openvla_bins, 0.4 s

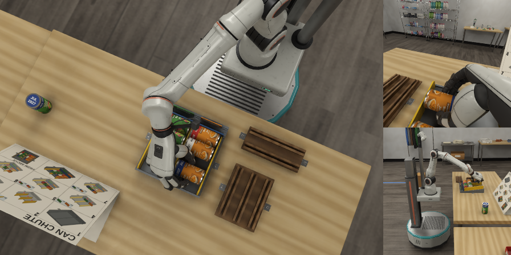R -16 147 1133, 46 35 82, -41 90 -16, 47, tips 22 32 177, 34 100 178, 9 101 177, -14 61 79, -31 59 72. Base. Camera 1220, 1 -16 -99

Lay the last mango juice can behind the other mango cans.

128 128 126 128 128 128 94 127 109 132 130 140 130 128 137 130 128 128 128 128 128 128 128 128 128
